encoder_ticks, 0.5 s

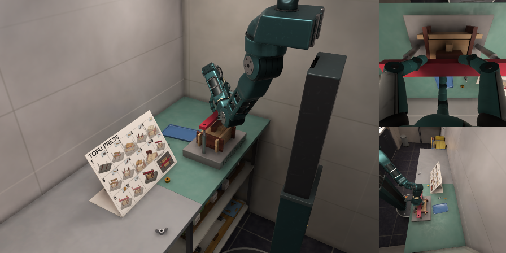R joints 42 26 96 -41 -109 -115, 362 -337 214, 4 0 -100, 57 82 3, 60, tips 0 -45 153, 39 23 152, -22 13 156. Torso joints 835. Base. Camera -171 987 1001, 40 -75 -53, -89 -47 -1
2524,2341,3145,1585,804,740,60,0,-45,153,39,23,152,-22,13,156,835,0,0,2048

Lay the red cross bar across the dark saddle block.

2525,2334,3142,1589,815,747,46,0,-44,152,37,22,152,-7,5,150,835,0,0,2048
